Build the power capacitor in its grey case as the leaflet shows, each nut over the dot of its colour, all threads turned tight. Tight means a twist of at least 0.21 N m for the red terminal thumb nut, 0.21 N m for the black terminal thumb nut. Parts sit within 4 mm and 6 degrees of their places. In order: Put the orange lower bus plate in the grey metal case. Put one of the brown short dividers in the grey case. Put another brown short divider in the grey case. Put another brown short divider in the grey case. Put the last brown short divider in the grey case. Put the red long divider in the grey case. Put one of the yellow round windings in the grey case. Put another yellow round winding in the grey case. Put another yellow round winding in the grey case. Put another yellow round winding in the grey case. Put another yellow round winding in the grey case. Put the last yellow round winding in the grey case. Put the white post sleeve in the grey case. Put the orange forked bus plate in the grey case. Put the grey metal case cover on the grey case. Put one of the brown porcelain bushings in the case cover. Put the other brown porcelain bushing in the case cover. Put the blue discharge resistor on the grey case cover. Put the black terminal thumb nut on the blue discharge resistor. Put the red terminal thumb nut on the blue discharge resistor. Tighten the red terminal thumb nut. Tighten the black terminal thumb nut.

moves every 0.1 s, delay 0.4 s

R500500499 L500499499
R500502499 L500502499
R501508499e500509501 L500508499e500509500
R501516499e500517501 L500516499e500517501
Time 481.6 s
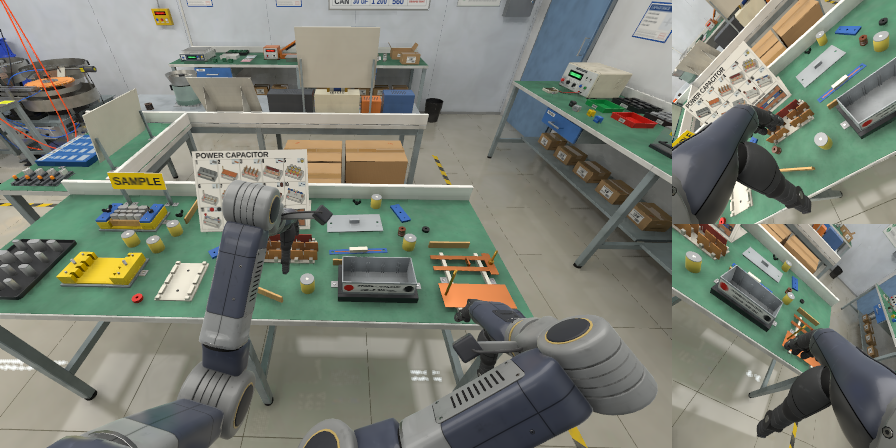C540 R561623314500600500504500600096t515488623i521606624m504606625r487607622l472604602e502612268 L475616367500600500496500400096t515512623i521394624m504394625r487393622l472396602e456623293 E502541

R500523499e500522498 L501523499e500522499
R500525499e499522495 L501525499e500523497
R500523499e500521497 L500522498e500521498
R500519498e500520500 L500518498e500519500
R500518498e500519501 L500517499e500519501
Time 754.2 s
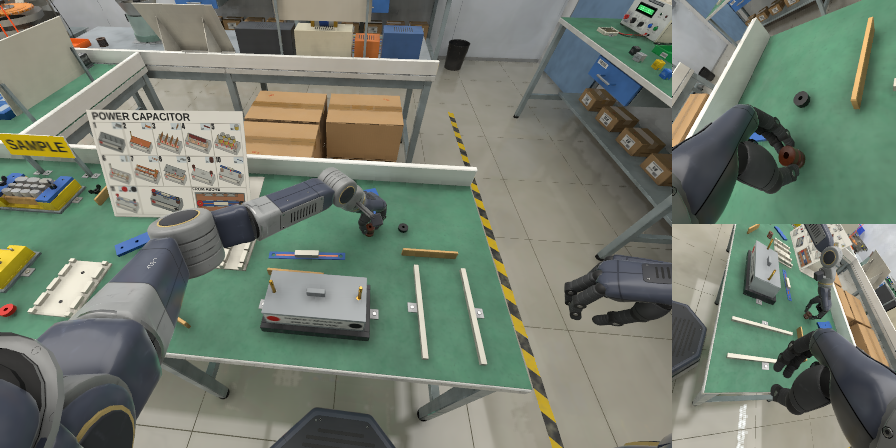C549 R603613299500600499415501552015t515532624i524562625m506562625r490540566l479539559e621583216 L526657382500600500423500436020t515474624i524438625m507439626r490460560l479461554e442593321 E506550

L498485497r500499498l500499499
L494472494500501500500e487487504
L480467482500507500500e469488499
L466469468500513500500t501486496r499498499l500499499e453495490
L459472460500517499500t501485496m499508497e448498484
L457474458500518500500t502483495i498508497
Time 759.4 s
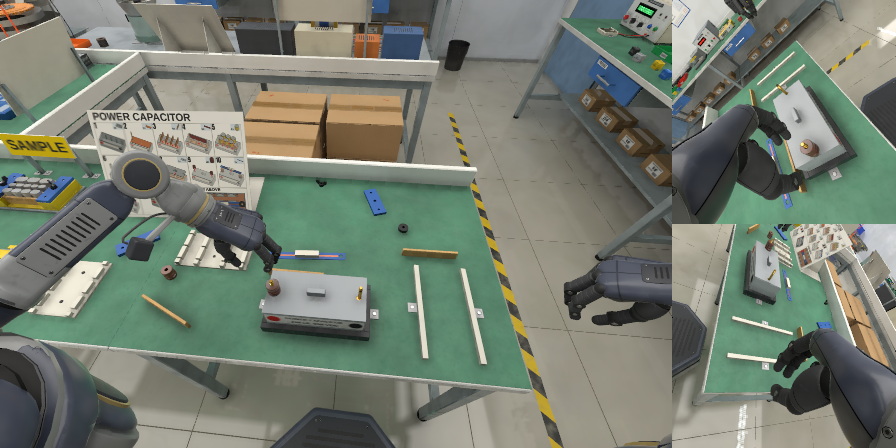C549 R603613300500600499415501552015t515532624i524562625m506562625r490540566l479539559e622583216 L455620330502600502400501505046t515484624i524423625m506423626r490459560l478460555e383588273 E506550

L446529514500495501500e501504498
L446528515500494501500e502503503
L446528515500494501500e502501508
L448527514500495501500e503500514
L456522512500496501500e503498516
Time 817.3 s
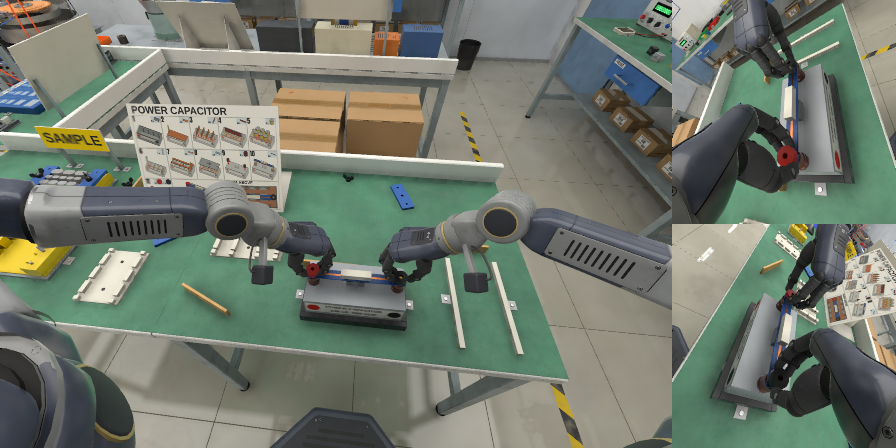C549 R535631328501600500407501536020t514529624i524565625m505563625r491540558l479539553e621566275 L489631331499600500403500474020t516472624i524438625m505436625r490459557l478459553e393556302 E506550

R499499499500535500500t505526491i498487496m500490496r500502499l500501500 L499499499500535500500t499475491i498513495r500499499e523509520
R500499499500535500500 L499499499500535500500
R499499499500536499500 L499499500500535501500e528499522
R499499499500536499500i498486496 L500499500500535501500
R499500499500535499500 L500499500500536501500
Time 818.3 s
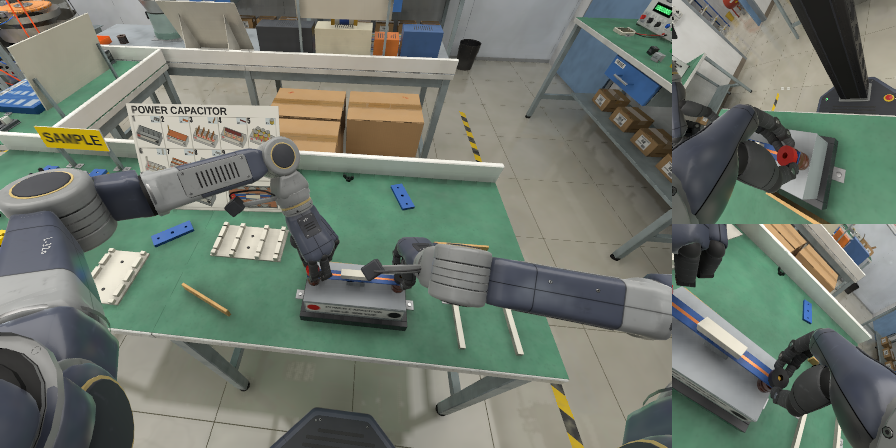C549 R535631327499600500514500599020t514529624i524565625m505563625r490543556l478542551e608582290 L489631331500600499454501589019t516471624i525438625m505436626r490457556l478458551e417570319 E506550

hold
R500500499499498500500t504518494i498491497m500493497 L501499499500498500500t499482494i498509497m500510496
R500499499499495500500t501505499i499497499m500498499e505493498 L501499499500495500500t500495499i499503499m500503499
R499499499499488499500t500499500i500501500m500501500 L501498499500489500500t500501500i500499500m500499500
R499498499499480499500t500498500i500502500m500502500 L501497499500481501500t500502500i500498500m500498500
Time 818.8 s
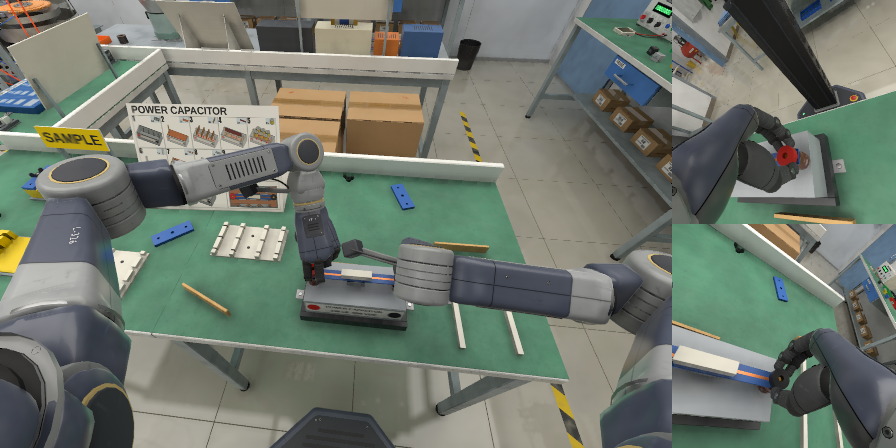C549 R535631327500600501537500593020t514529624i524564625m505563625r490543556l478542551e603585294 L489631332500600500475500597019t516471624i525438625m505436626r490457556l478458551e421569322 E506550

R500497499499466500500t500497500i500503500m500503500e530482473 L501497499501466501500t500503500i500497500m500497500e472501485
R500497498500453500500t501496500i500504500m500504500 L500496499501453500500t500504500i500496500m500496500r500500501
R500498497500450500500m501504500r500499502l500500503e533469461 L499497498500450500500i499494500m500496500r500501502l500501501e458499473
R500499497499452501500t501498500r500498506l501498505e524459472 L499499498500452500500t500502500r500502506l501502505
R501499500500458501500t501500500r500498504l501497505e512455486 L499500499500458500500i499497500r500501504l500501504
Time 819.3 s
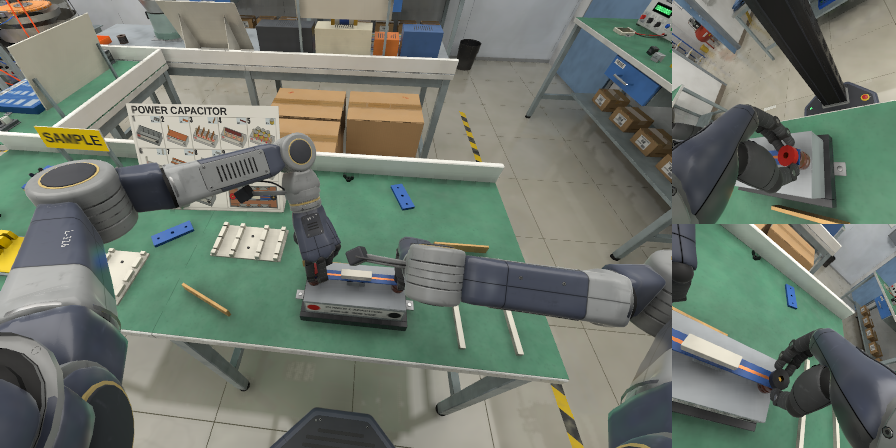C549 R535630327500600499513501599025t513526624i524566625m505566625r490543556l478542551e611579287 L489630332500600499453501588025t516474624i525435626m506434626r490457556l478458551e413570317 E506550

R501499501500465501500r500498506l501498504 L499500499500464499500i499500500r500501503l501501506
R501499501500469501500r500499505l500500503 L500499499500468499500r500502503e485483486
R501499501500470501500l500500502e500495500 L500500499500470500500t500499500m501500500r500502504l501501504e492470493
R501499500500472501500l500500502 L500500499501472501500l500500502
R500500499500473501500r500500501e497517505 L500499499501474500500r500500502
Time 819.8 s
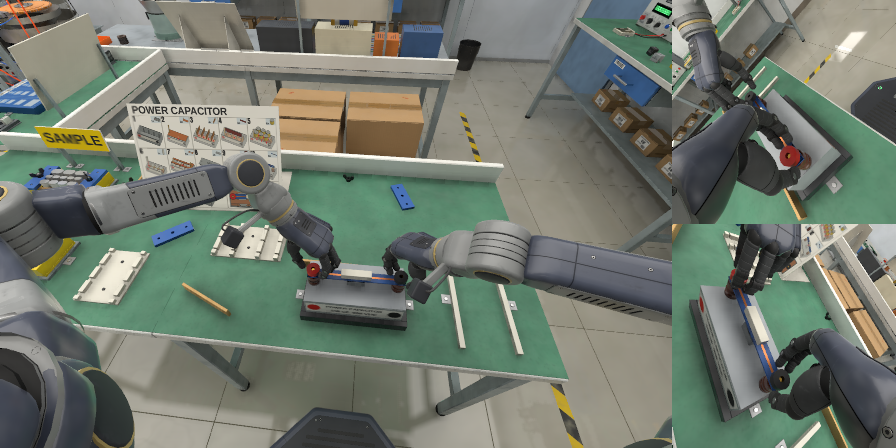C549 R535630327502600499433501574032t514523624i524570626m506570625r490541561l479539556e621559276 L489630332500600500402500521033t515477624i524429626m506429626r490459561l478460555e396567305 E506550

R499500498500474501500r500500501 L500499498500475500500r500499501e504472501
R499499499500474500500 L500500498499474500500r500499501e504491502
R500499499501473500500 L500500498500473500500r500499501
R499499499501471500500 L500499499500471500500
R500500499500471500500e486508520 L500499500501470499500
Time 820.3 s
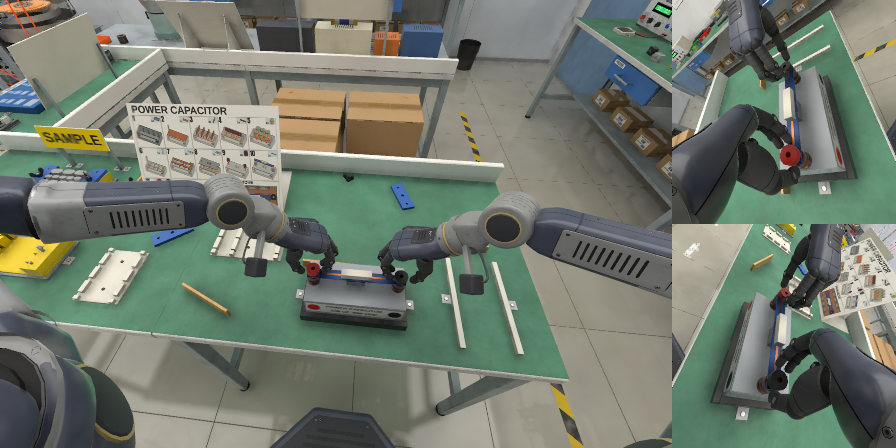C549 R535630327501600500406501534032t515523624i524570626m506570625r490540565l478539559e621561276 L489630332500600500404500472032t516477624i523430626m507429626r490461565l478461559e394552302 E506550

R500501499500467499500 L500500500501467500500
R500501500500457499500 L500501500500457500500
R500502500500450500500e465502538 L501502500500449500500e538539531
R500503499500447500500 L500502500501446501500
R500502499500455500500e465495530 L500502500501454501500e550526528
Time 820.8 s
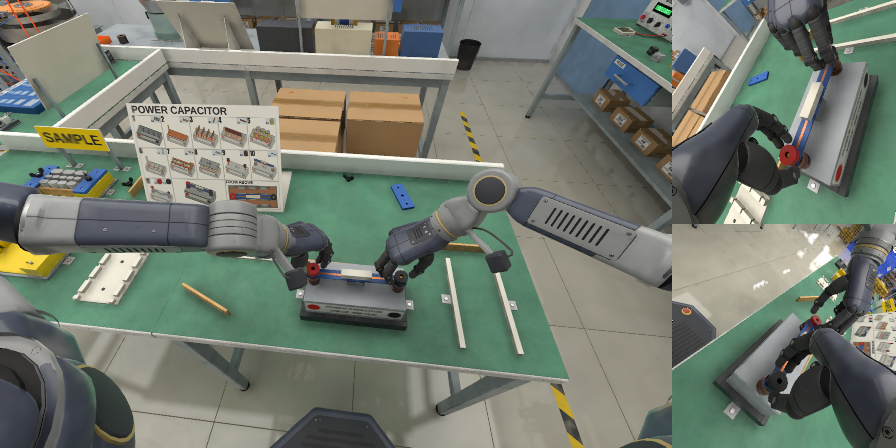C549 R535630327500600500403500476032t515523624i524570626m506570625r490540566l478539559e614569286 L489630332500600500435500424032t516476624i523430626m507429626r490460566l478461559e396560305 E506550

R500501499500475500500 L500501498500475501500
hold
L500500498500499501500
hold
hold
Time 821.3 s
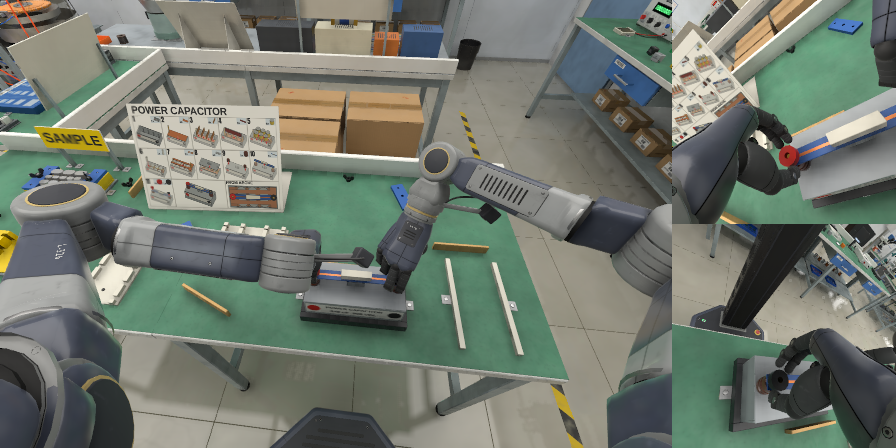C550 R535631327499600500454499411032t515523624i524570626m506570625r490540566l478539559e598569301 L489631332501600501514500401032t516476624i523430626m507429626r490460566l478461559e416576317 E506550

hold
hold
R500500499
L500500499
hold
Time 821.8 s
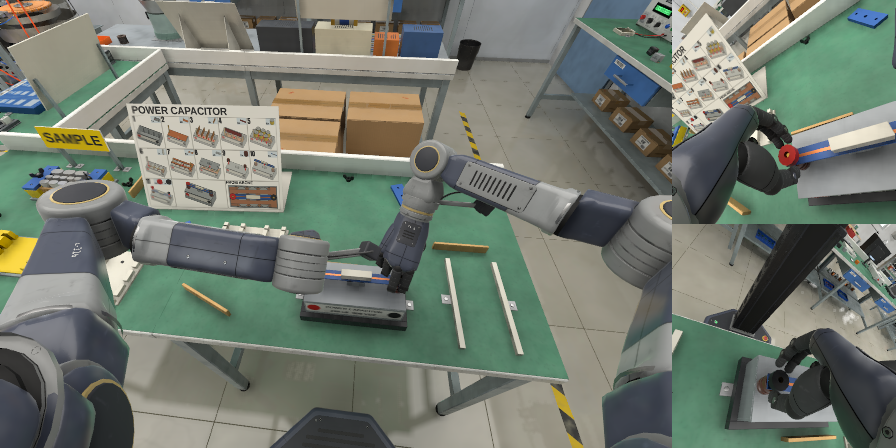C549 R535631327500600500456500410032t515523624i524570626m506570625r490540566l478539559e598569302 L489631332500600501517500401032t516476624i523430626m507429626r490460566l478461559e417577318 E506550

hold
R500499499500502499500t500503500i500497500m500498500 L500499499500502500500t499498500i500503500m500504500
R500499499500505499500t500505500i500494500m500495500 L500499498500504500500t499495500i500506500m500506500
R500499499500508500500t500505500 L500499498500508500500m500506500
R499499498500513500500t500505500i500494500m500495500 L500499499500514500500t500495500i500506500m500506500
R500500499500522500500t501500500i500499500m500495500e516502487 L501499499500523500500t500496499i500503499m500503499e478485489
R500500499500531500500t501502500i500498500m500499500 L501499498500531500500t501486496i499507498m499507497r500500498l501500499
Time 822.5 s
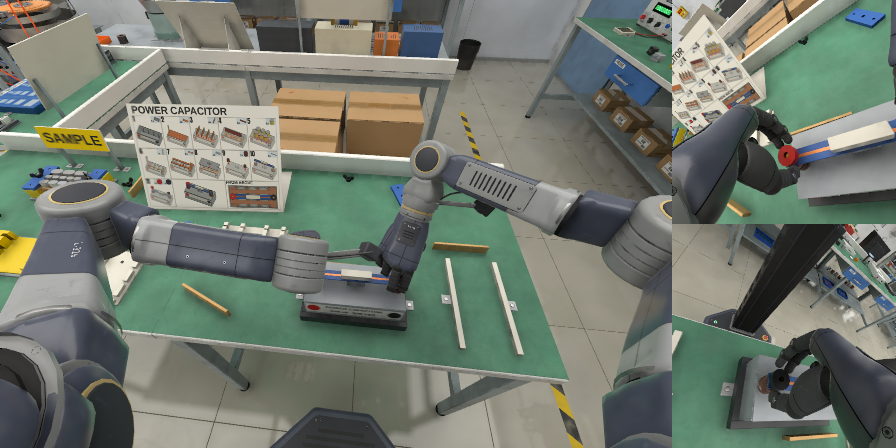C549 R535631327501600500453500412027t515525624i524568626m506568625r490540566l478539559e598569301 L489631332500600500514500401027t515475624i523432626m507432626r490460566l478461559e416576318 E506550

R500500499500534500500t502513497i499494498m500496498r500500499l501500499e524503477 L501499497500534500500t502475491i499511496m499511494r500500497l501500497
R500500500501535500500t503523493i498488496m500492496r500500497l501500497 L502499497500534499500t503473490i498513496m499513494
R500499500501535500500t504529490i498486495m500489495e522499475 L502499498499535499500i498514495m500514494r500500497e476475481
R500499499500535501500t503520494i498490497m500493497r500500497 L501499497499535500500r500500497l501500498
R501499499500534501500r500500497l500500498e518494477 L501499497500535499500l501499498e491463490
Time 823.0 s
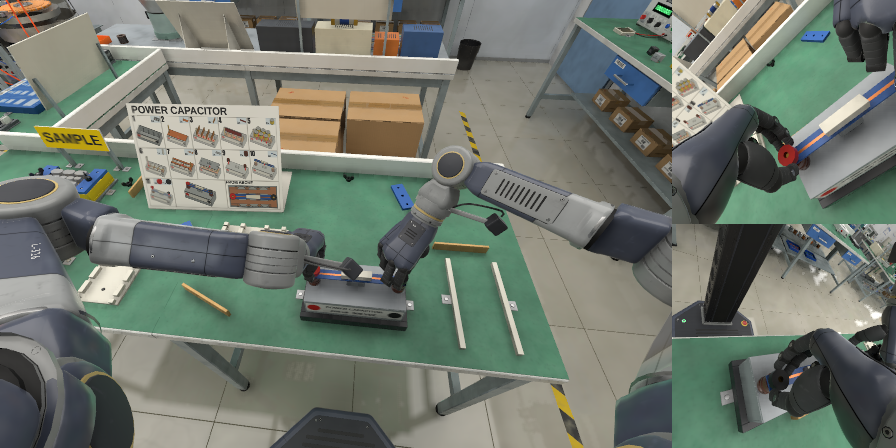C549 R535631327501600500419501442023t514526625i524565626m506564625r490540566l479539559e608570293 L489631331499600500468500405021t515471624i524436626m506435626r490460564l479461558e403569311 E506550

R501499498500533500500t504519494l501500498 L501499497500534499500r500500497l500500498
R500499498500529500500r500500497l501501498 L500499497500530499500t503474491i498513496l500500498
R500499499500526501500t505519494r500500497l500501498e508486488 L500499498500526499500r500499497l500500498
R500499499500525500500 L500499498500524500500e494515498
R500499499501526499500r500501497l500500498 L500499498500526500500
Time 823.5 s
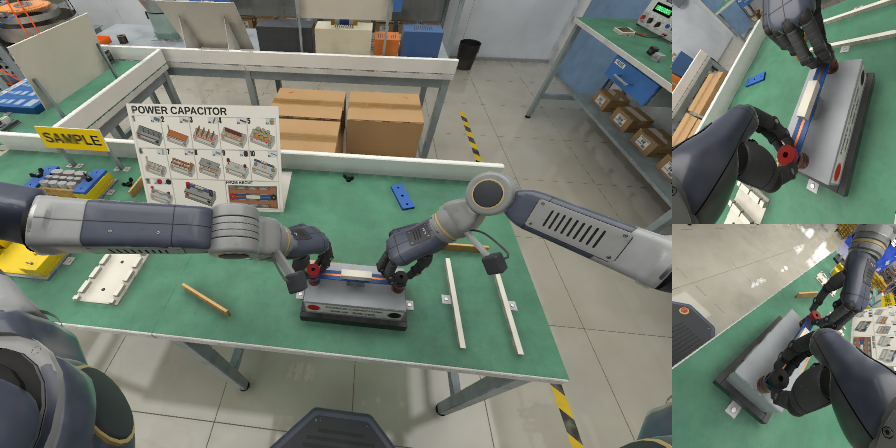C549 R535631327501600499400501497021t513528624i524564626m506564625r490540562l479539556e617569282 L489631331499600499421499439020t515471624i524436625m506436625r490460561l479460555e395555304 E506550

R500499499500528499500e499470500 L499499498500529499500r500499498l500499499
R500499498500529500500l500501498e497477502 L499499498500530499500
R500499498500528501500 L500499497500529500500
R500500498500529501500t504520494i498488496m499492497r499501499 L500499497500529500500i498514495r499498499l500499499
R500500498500532500500t504523493i498487496m499491497 L499499498500531500500
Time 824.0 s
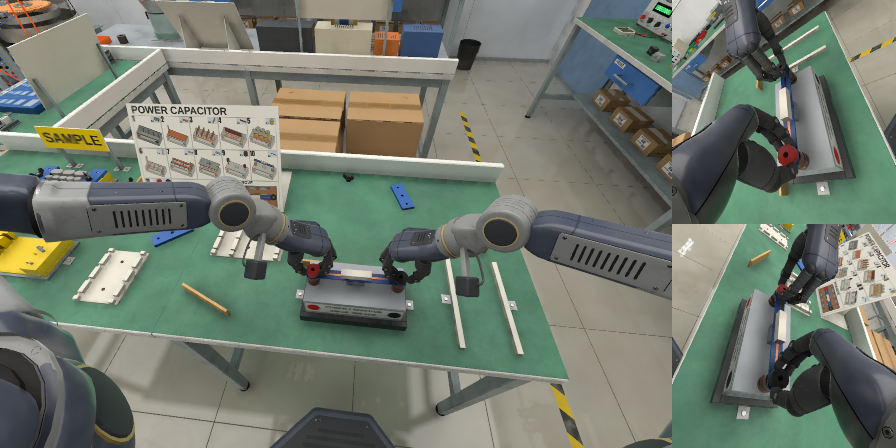C549 R535631327501600500411501547021t514528624i524565626m506564625r491540558l479540553e621559276 L489631331499600500401499485020t515471624i524436625m506436625r490459558l479460553e395553303 E506550

R500499498500534499500t504525491i498486495m499490496r499502499 L499499498500534500500
R500499499500535499500t505526491i497485495m500490496 L499499498500535501500e527505522
R499499499500536500500 L499499499500535501500
R499499499500536500500 L499499499500535500500e530499521
R499499499500535499500 L499499499500535500500
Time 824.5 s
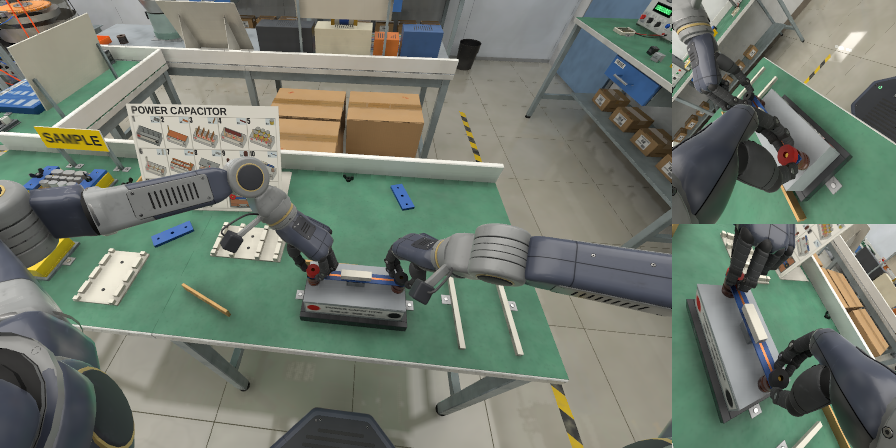C549 R535631327500600499456501590020t514529624i525565626m505563625r490542556l478541551e620562277 L489631331501600500412500547020t515471624i524437625m506436625r490457556l478458551e401569309 E506550

R499500499500535499500e468518532 L499499499500535501500
R499499499500532499500 L499499500500531501500e529490515
R499499498499520499500 L499498500500518500500
L499498499501506500500
hold
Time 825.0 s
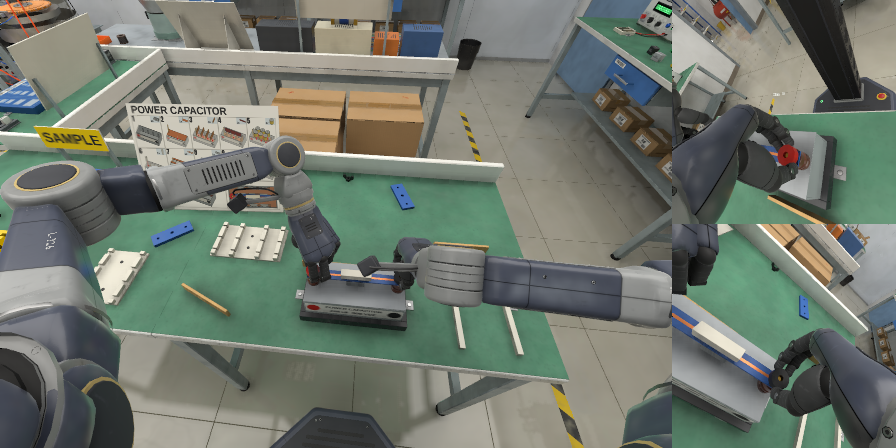C549 R535631327499600500521500598020t514529624i524564626m506563625r490543556l478541551e608575291 L489631331500600500460500592020t515471624i524437625m506436625r490457556l478458551e417569320 E506550

R499499499500500499500t505518494i498489496m500494497l500501500
hold
Rt505522493i498487496m500492497
Rt504518495i498488497m500494498 Le501506500
Le501514499
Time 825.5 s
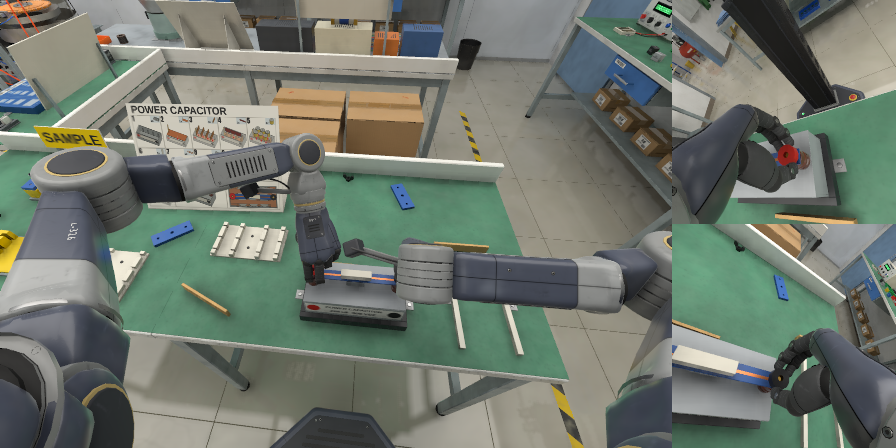C549 R535631327499600500537501593020t514529624i524564626m506563625r490543556l478541551e603578295 L489631331500600500476500597020t515471624i524437625m506436625r490457556l478458551e421566322 E506550

Rt503515496i499490497m500495498 Lt502478493i498511497m500511496e500516498
R499500499500498500500t501506499i500496499m500498499 L500499499500498500500t501492498i499504499m500504499
R499499499500496500500t500499500i500501500m500501500 L500499499500496500500t500501500i500499500m500499500
R499498499500490500500t500498500i499502500m500502500 L500498499500490500500t500502500i500498500m500498500
R499498499500481500500t500497500i499503500m500503500 L500497499500481500500t500503500i500497500m500497500
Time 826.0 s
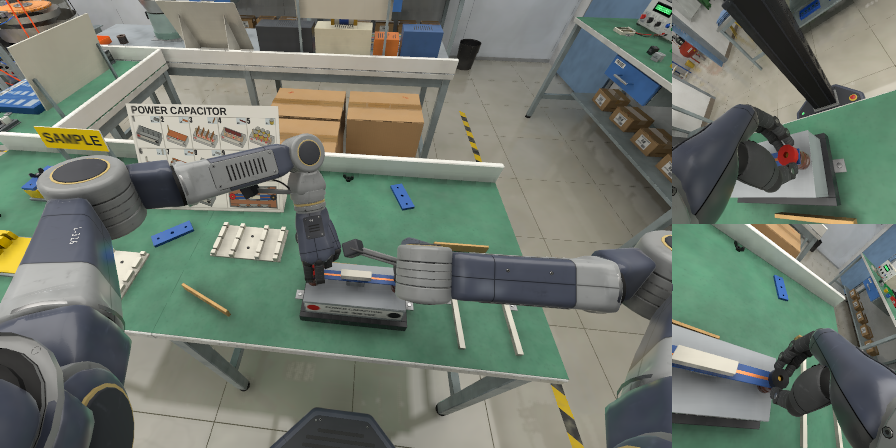C549 R535631327500600500537500593021t514528624i524565626m506564625r490543556l478542551e603578296 L489631331500600500476500597020t515471624i524436625m506436625r490457556l478458551e421569321 E506550

R499497499500467500500t500497500i500504500m500504500e529481474 L500497499500467500500t500504500i500496500m500496500
R500497498500454500500 L500497499500455500500i500496500r500501502l500500502
R501498498500452500500r500499502l500499501e532468462 L499497499500452500500m500498499r500502506l500501504e461503473
R500498498500454501500t501499500r500499504l500499502 L500498499501454499500r500502504l501503505
R500499499500459501500m501501500l501498505e509457484 L500499499501460499500r500503504l501502505e472496476
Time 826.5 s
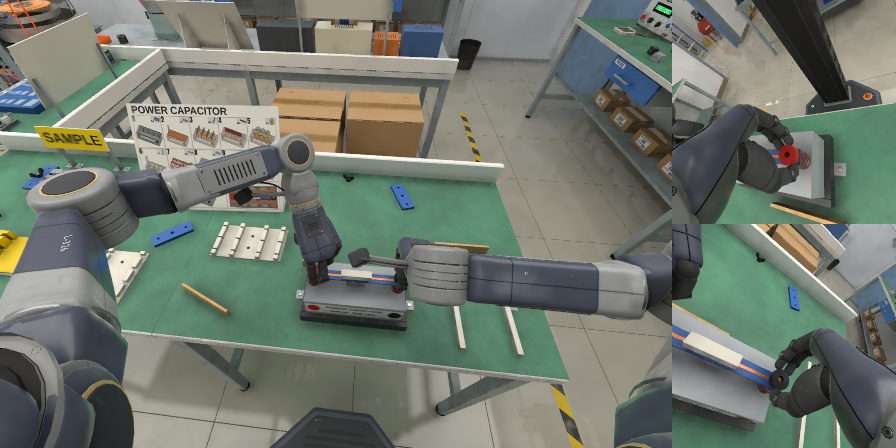C549 R535630327500600499507501600028t514525625i523568626m505567625r490543556l478542551e611573289 L489630331500600500447500585028t515475624i524432626m506432626r490457556l478458551e414573317 E506550

R500499500500467501500i500500499r500499506l501499503 L499500499500467499500r500502504l500500503
R501499501500473501500l501497504e495469501 L499500499500472500500l500500503
R501499501500475501500r500499505l501499503 L500500499500474500500
R501499501500474501500r500499503l501499504e504520497 L500499499500473500500r500499502e491484492
R500499499500471501500r500500502l500500502 L500499499500471500500l501500501
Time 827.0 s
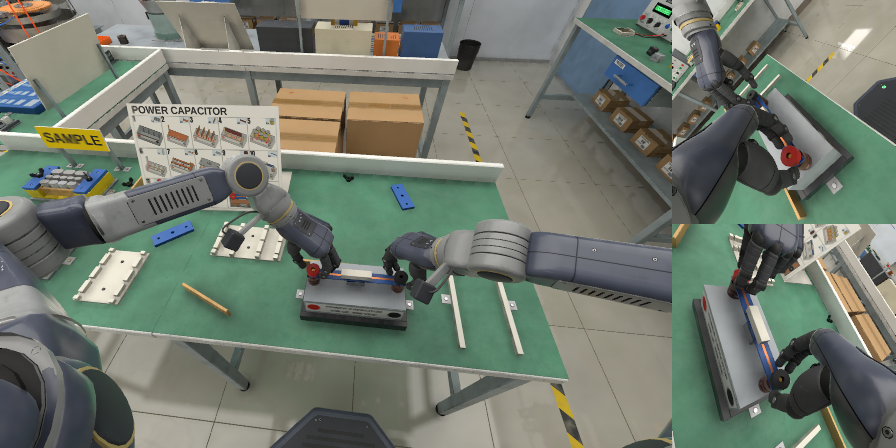C549 R535630327501600499437501577032t514523624i524570626m506570625r490542560l478541554e620557277 L489630332500600500403500526032t514477624i524429626m506430625r490460561l478461557e399573306 E506550

R500499498500469501500r500500501l500500502 L500500499500470500500e497471499
R500499499501468500500 L500500498500470500500r500499501
R499500499501468500500 L500499498500469500500
R499500499500468500500 L501499498500468500500
R499500499500467500500e484509523 L501500499500467500500
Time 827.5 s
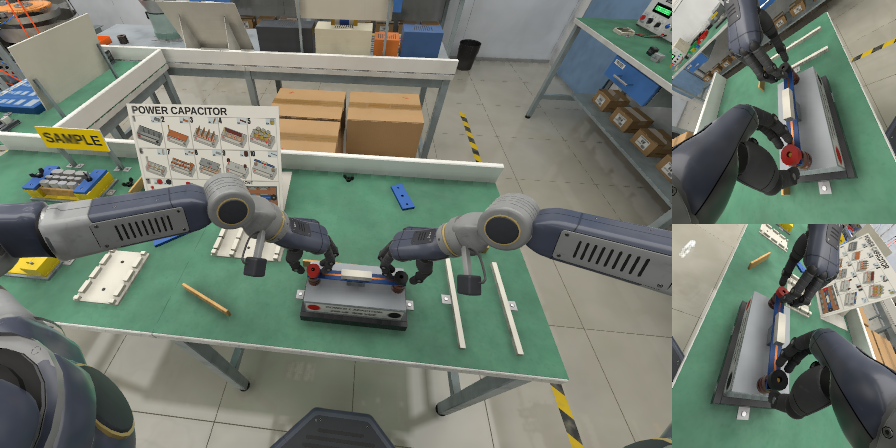C549 R535630327500600499407501536032t515523624i524570625m506570625r490540565l479539559e621557276 L489630332499600500404499473033t514477624i524429626m506430625r490460565l479461559e392566300 E506550

R500501499500463500500 L500500500500462500500
R500501499500456499500 L500501501501455500500
R500502499500450499500e466500537 L500502501501449500500e541533530
R500503499500447500500 L500502500500446500500
R500502499500457500500e467496528 L500502499500456501500
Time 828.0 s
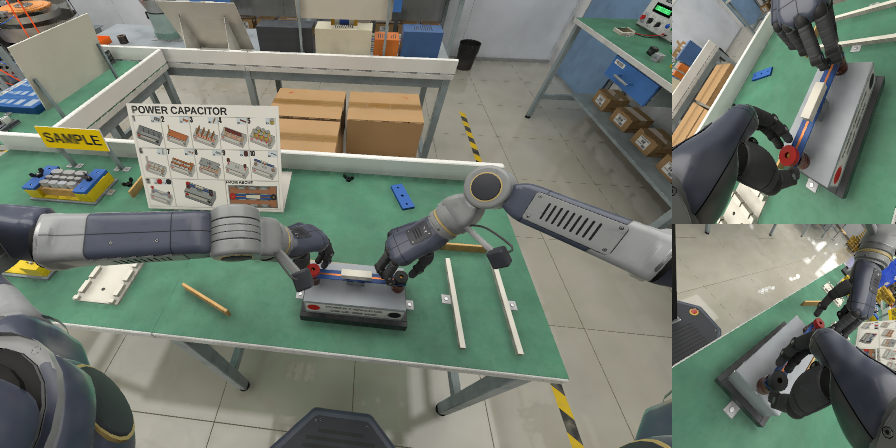C549 R535630327500600500403500475032t515523624i524570625m506570625r490540566l479539560e616568284 L489630331499600499436499423033t514477624i524429626m506430625r490460566l479461560e394565303 E506550

R500501499500478500500 L500501498500478502500
hold
L499500498500499501500
hold
L500500499
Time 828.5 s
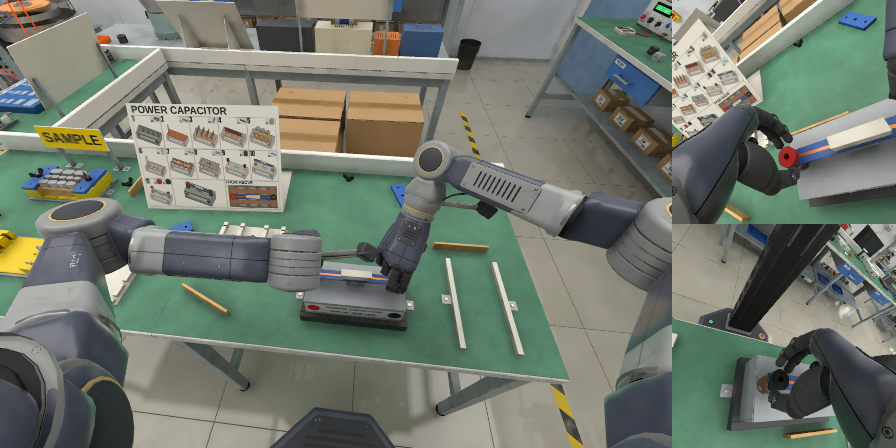C550 R535631327500600500454500411032t515523624i524570625m506570625r490540566l479539560e599569300 L489631331501600500515500401033t514477624i524429626m506430625r490460566l479461560e414582315 E506550

R500500500501501499500t500506500i500494500m500495500 L500500499500501500500t501494500i499506500m500505500
R500500499501503499500i500490500 L500500499500503500500
R500499499501506500500i500494500 L500500499500506500500i500506500
R500499499500510500500t501500500i500498500m500495500 L500499499500510500500t500501500i500506500m500505500e489492496
R500500499500517500500i499501500m500495500 L500499500500517500500t500496499i500503499m500501500
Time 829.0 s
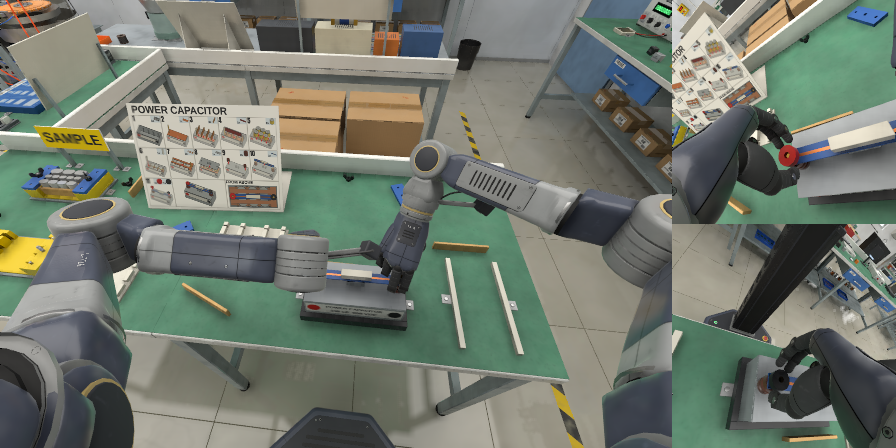C549 R535631327500600500455500411030t515524625i524569625m506569625r490540566l479539560e598569302 L489631332500600500516500401031t515476624i524430626m506431625r490460566l479461560e416583316 E506550

R499500499500526500500t501507498i499497499m500498499e518502485 L501500499500526500500t501485496i499507498m500506498r500500498l500500498e473484487
R500499500500532500500t502517495i499492498m499495497r500500498l500501498 L501500498500532500500t502473492i498510496m499509496r500500497
R500499500500534500500t503526492i498487496m499492496r500500497l501500497e523502477 L501499498500535499500t502471490i498512496m499511495l501500497e466480478
R500499500500535501500t503527491i498485495m499489495 L501499498500535499500t502472490i498514495m499512495r500500497
R500499499500535501500r500500497l501501497e521498475 L501499498500535499500r500500497l501499498e477473483
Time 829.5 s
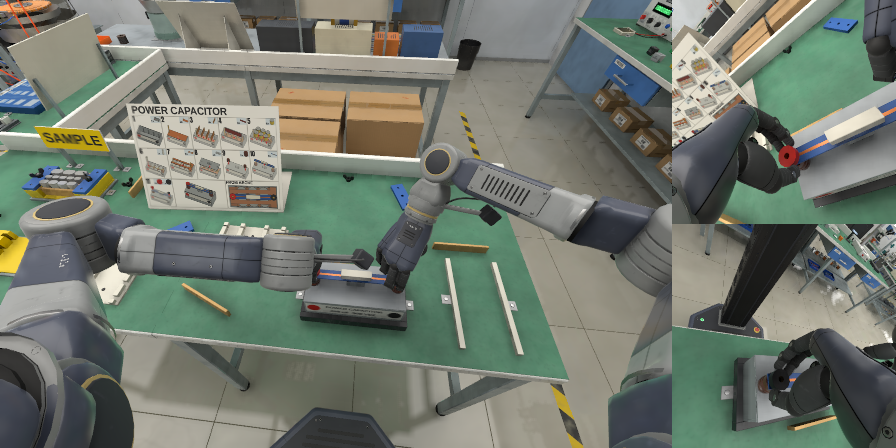C549 R535631327501600500432501426024t515526625i524565625m507564626r490540566l479539560e604570297 L489631332499600500489499401023t516474625i524436626m506436625r490460566l479461559e408578312 E506550

R500499499501535500500i497485495m500489495r500500497l501501497 L500500498500535499500l500500498
R500499499501535500500 L500500497500535499500t502473490r500500497l500500498
R500499500500533500500r500500497l500500498e514486481 L500499498500534499500
R500499500500530500500 L500499498500530500500m500513495r500499497l500499498e505467503
R500499500500528500500r500501497l500500498 L499499499500527500500
